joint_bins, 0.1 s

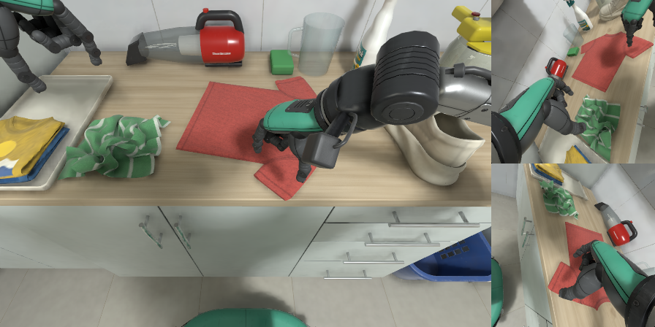R joints 78 58 -71 137 67 -67 31, 380 -57 973, 0 -1 -100, 67 74 0, 53, tips 15 1 125, 15 94 126, 6 43 74, -10 40 66, -22 39 60. L joints 73 80 -40 121 96 -76 -2, 443 258 1106, 8 4 -100, -75 66 -3, 45, tips 15 -6 125, 15 -89 126, 6 -43 74, -10 -40 66, -21 -39 59. Torso joints 248. Base. Head 0 46. Camera 131 0 1293, 60 0 -80, 0 -100 0

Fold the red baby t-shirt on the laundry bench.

127 128 127 128 127 129 128 129 128 125 128 128 130 127 128 128 129 128 128 128 128 128 128 127 119 126 125 126 127 120 57 128 130 128 128 125 128 128 128 128 128 128 128 128 128 128 128 128 128 128 128 128
